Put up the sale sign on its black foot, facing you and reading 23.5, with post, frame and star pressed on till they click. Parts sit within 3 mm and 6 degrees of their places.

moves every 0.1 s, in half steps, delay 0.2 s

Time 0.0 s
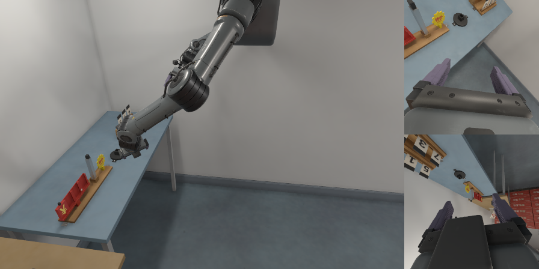C532 R453647615451574455582521446094e550564673 L422669489483571568588481542094e489570422

hold
B500500502
B499500506
B499499512
B499499519
B498498525
B497498531
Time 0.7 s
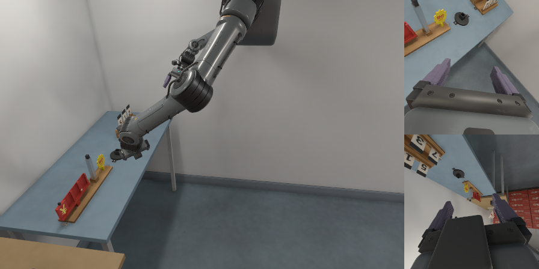C532 R451647612452574453583521449094e548564673 L423669485481571568587481545094e492570421

B497498537
B497497543
B496497548
B495497552
B495496557
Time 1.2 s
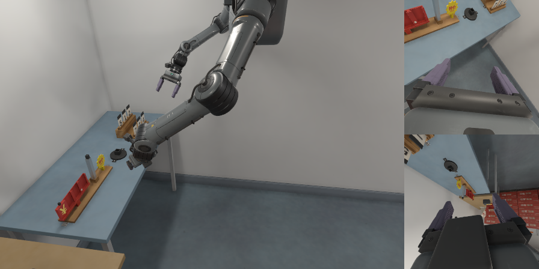C532 R443647599459574447589521461094e532564672 L433669469472571564580481557094e509570416

B495495562
B495495566
B495496569
B495496572
B494495575
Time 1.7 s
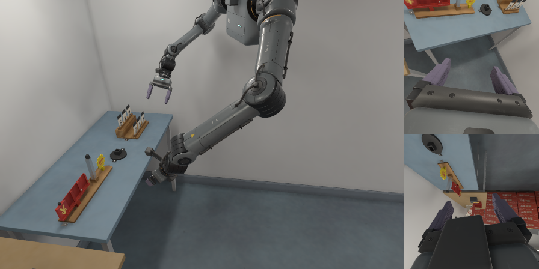C532 R435647574473574439596521483094e505564667 L456669445457571556564481574094e541570411

B493494578
B493495580
B494495580
B494494582
B494494583
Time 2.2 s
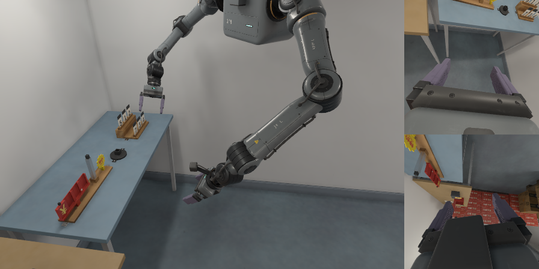C532 R433647540492574433597521512094e472564650 L492669424443571541540481590094e582570416

B493495582
B493495581
B494494581
B494494580
B494495577
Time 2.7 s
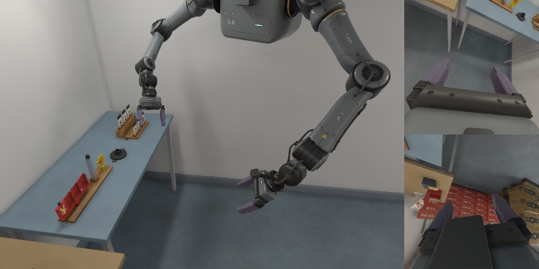C532 R442648505514574434588521542094e445564622 L534669414433571520509481598094e622570435

B494495575
B494495572
B495496569
B495496566
B495496562
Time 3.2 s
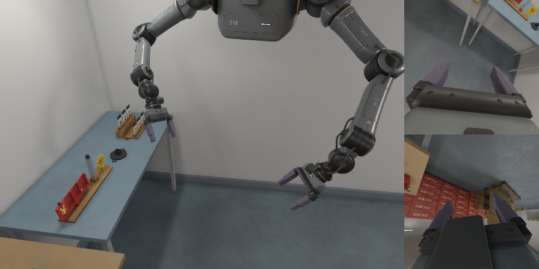C532 R459647478532574441572521566094e428564589 L574669417430571500480481596094e653570464

B495496557
B496496553
B496497548
B496497542
B497498536
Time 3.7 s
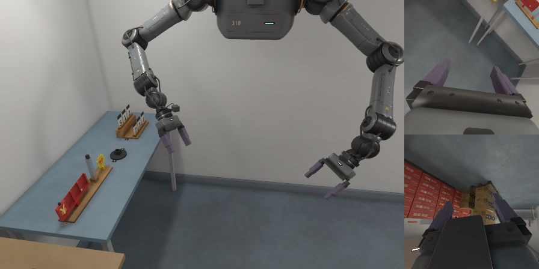C532 R478647460545574450555521581094e422564561 L604669427432571484459481589094e670570491

B498498531
B498498526
B498499520
B499500513
B500500506
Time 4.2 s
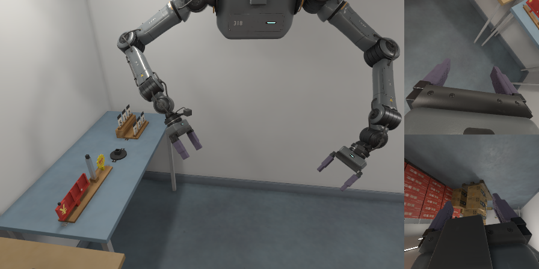C532 R490647453550574456544521587094e421564544 L619669436434571475448481583094e677570509

hold
hold
hold
hold
R482494500502502500460
R462486500502504502460
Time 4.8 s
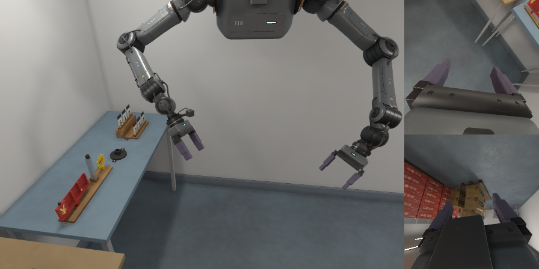C532 R492647452551574457543521588094e422564541 L621669437434571474447481582094e678570512

R434476501504506504460
R416470501506506503500
R406464503508508503500
R402464503509512505463
R402464505509512505500
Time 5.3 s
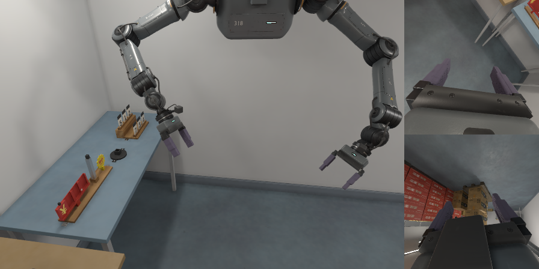C532 R478643452548577457546519587087e417555543 L621669437434571474447481582094e678570512

R402462507508514503500
R402462509508516503500
R405462511509516505500
R403462513507518505500
R403462513506520503500
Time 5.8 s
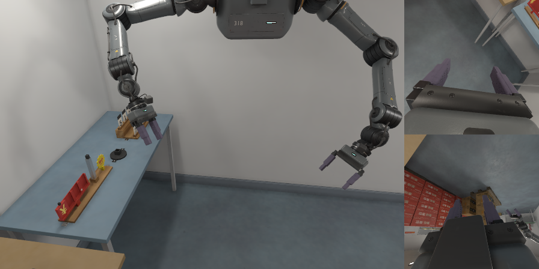C532 R453633453540581458555515582050e411535546 L621669437434571474447481582094e678570512

R403462515506520503500
R405460517506522503500
R406460521506524501500
R406458523504524502500
R406458525504526502500
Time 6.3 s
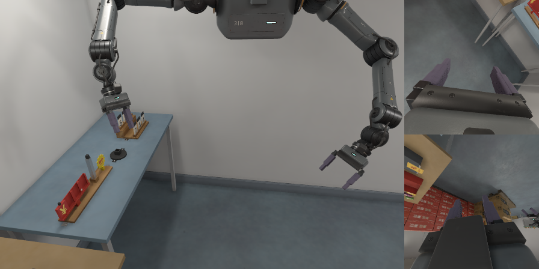C532 R423621458528586457571512570050e410514547 L621669437434571474447481582094e678570512

R409458528504528502500
R409458532504530500500
R411456536502530500500
R414456538500530500500
R416456544500532498500
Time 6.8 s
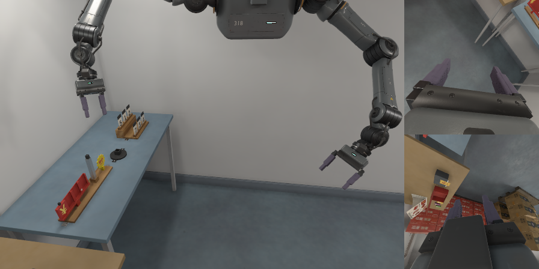C532 R397609465516588455587509549050e413498550 L621669437434571474447481582094e678570512

R419456547500532496500
R423454551498532496500
R426454559498532496500
R431454564496532496500
R437454567495530494500
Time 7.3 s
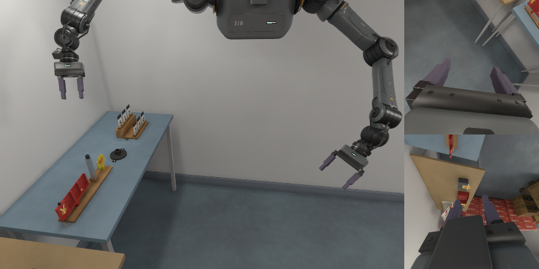C532 R374596477504587452598507520050e416490557 L621669437434571474447481582094e678570512

R442454571495528494500
R452458574495526494500
R462464571495522494500
R474474553498514496500
R485484532498508498500
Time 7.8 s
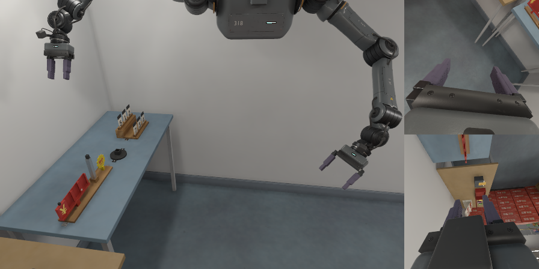C532 R357584497494585448600502492050e420484568 L621669437434571474447481582094e678570512

R494494515
hold
R502500500
hold
hold
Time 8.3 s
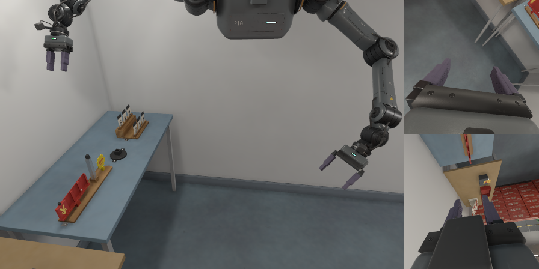C532 R353580505491585447599500484050e422482573 L621669437434571474447481582094e678570512

R500506500e498510504 L500506500
R500516500e498520504 L500516500e500516500
R500526500e500528500 L500526500e500526500
R500534500e500536500 L500534500e500536500
R500542500e498542500 L500542500e498542500
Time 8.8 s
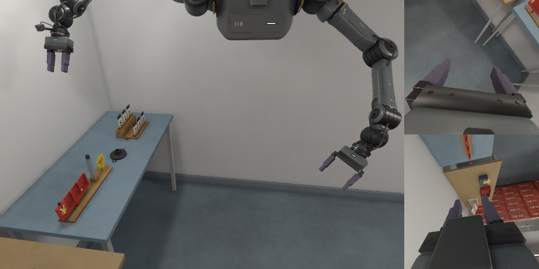C532 R353581505491585447599500484050e422484573 L621671437434571474447481582094e678572512

R500552500e496546498 L500552500e494546497
R500546498e498544498 L500546500e496542498
R500540498e500540500 L498540500e500540500
R500538500e500538500 L500538500e502538500
R500540502e500540500 L500540500e500540500
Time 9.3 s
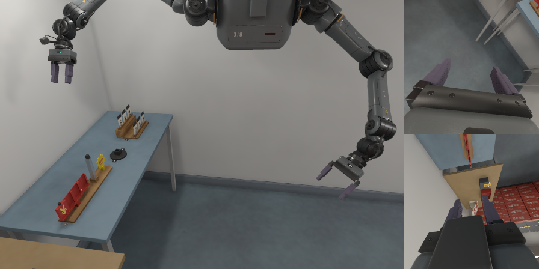C532 R353593505491585447599500484050e422496573 L621682437434571474447481582094e677583512

R500540500e500540500 L500540500e500540500
R500538500e500538500 L500540502e500540500
R500538500e500538500 L500538500e500538500
R500538500e500538500 L500538500e500538500
R500536500e500538500 L500536500e502538500
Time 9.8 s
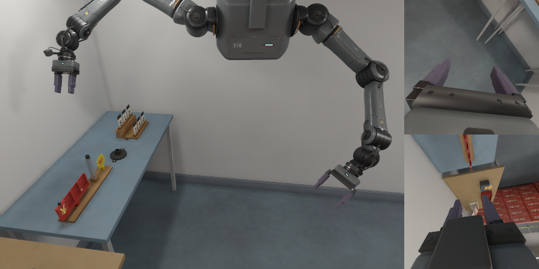C532 R353605505491585447599500484050e422507573 L621694437434571474447481582094e677594512

R500536500e500538500 L500536500e502538502
R500538500e500538500 L500538500e500538500
R500538500e500538500 L500540500e500538500
R500540500e500540500 L500540500e500540500
R500540500e500540500 L500538500e500540500
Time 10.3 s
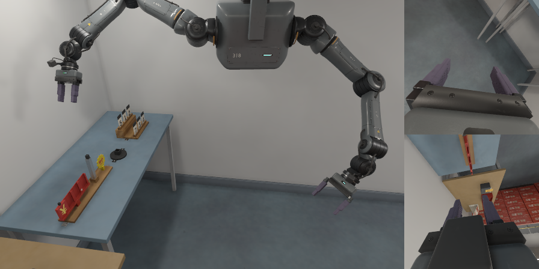C532 R353614505491585447599500484050e422518573 L621703437434571474447481582094e677605512

R500538500e500540500 L500538500e500538500
R500538500e500540500 L500540500e500540500
R500536500e502538500 L500536500e502538502
R500528500e504534500 L500526500e508534503
R500516500e502522502 L500516500e506520503
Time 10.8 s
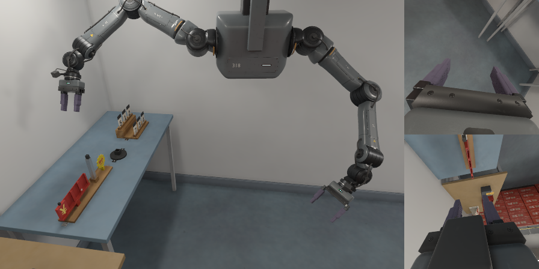C532 R353626505491585447599500484050e422529573 L621716437434571474447481582094e677616512

hold
hold
hold
hold
hold
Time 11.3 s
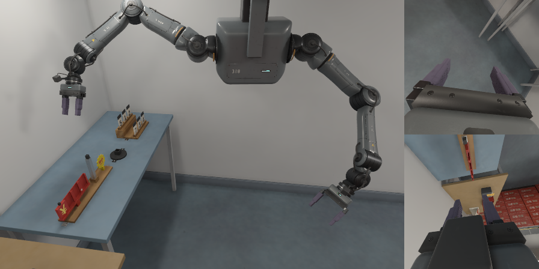C532 R353630505491585447599501484050e422533574 L621719437434571474447481582094e678621512

R500502500 L500502500
R500508500e500506498 L500508500e500508500
R500518500e500516498 L500516500e500518500
R500526500e500528500 L500526500e500528500
R500536500e500536500 L500536500e500536500
R500544500e498542500 L500546500e498542498
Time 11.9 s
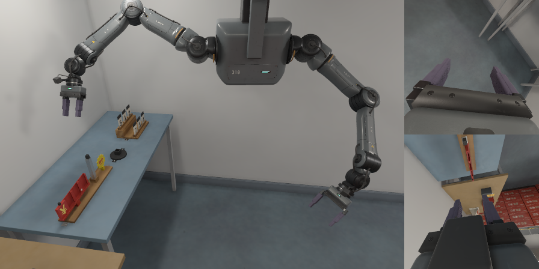C532 R353632505491585447599500484050e422535573 L621721437434571474447481582094e678623512

R500550500e498546498 L500550500e494546497
R500548500e498544498 L500548500e496544498
R500542500e500542500 L500542500e500540500
R500540500e500540500 L500540500e502540500
R500540500e500540500 L500540500e500542502
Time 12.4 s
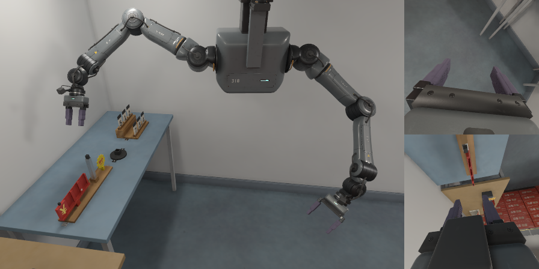C532 R353645505491585447599500484050e422547573 L621734437434571474447481582094e677634512

R500540500e500542500 L500540500e500542500
R500542500e500542500 L500542500e500542500
R500542500e500542500 L500542500e500542500
R500542500e500542500 L500542500e500542500
R500542500e500542500 L500542500e500542500
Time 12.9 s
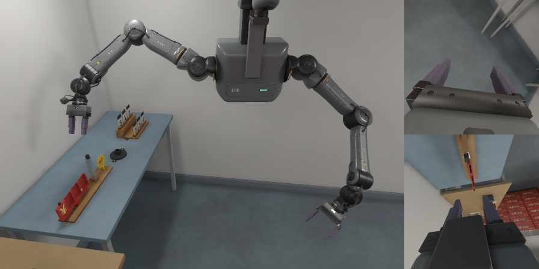C532 R353656505491585447599500484050e422558573 L621745437434571474447481582094e677646512

R500540500e500542500 L500540500e500540500
R500542500e500542500 L500542500e500540500
R500542500e500542500 L500542500e500542500
R500540500e500540500 L500540500e500542502
R500538500e500540500 L500540500e500540502
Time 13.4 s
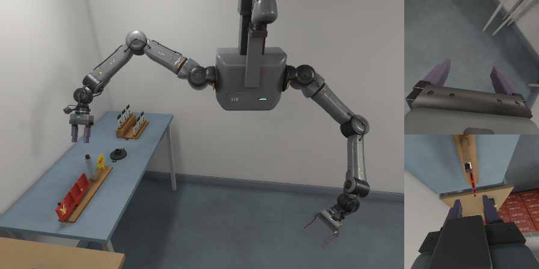C532 R353668505491585447599500484050e422570573 L621757437434571474447481582094e677657512

R500540500e500540500 L500540500e500540500
R500536500e500538500 L500536500e502538502
R500528500e502534502 L500528500e506534503
R500518500e502524502 L500518500e506522503
hold
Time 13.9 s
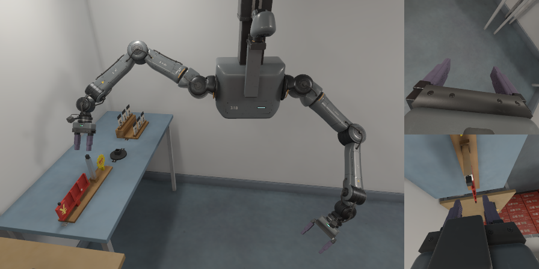C532 R353679505491585447599500484050e422581573 L621768437434571474447481582094e677669512

R500502500
hold
hold
hold
R500516500
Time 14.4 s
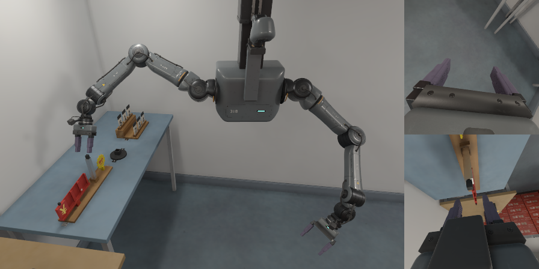C532 R353681505491585447599501484050e422584573 L621770437434571474447481582094e678672512

R500534500
R502558500500502498500
R500574500
R500572500
R500560500
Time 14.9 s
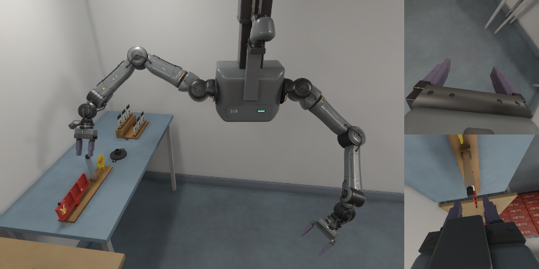C532 R353689505492585447599500484050e420588572 L621770437434571474447481582094e678672512

R500542500
R500526500
R500514500
hold
hold
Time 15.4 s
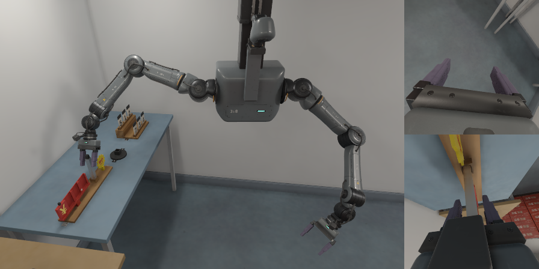C532 R353703505492585447599500484050e416597570 L621770437434571474447481582094e678672512

R500498502502500500460
R500500502502500500460
R500500500500500500460
R500500498500500500460
R500500500500500500470
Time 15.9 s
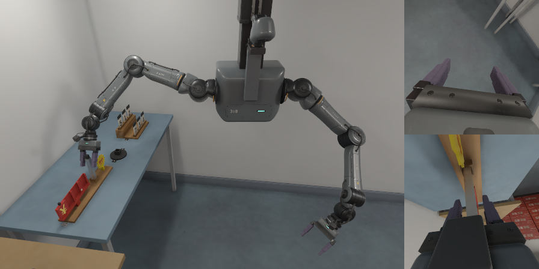C532 R353703505492585448599500484044e416597569 L621770437434571474447481582094e678672512

hold
hold
hold
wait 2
R500482500
R500464500
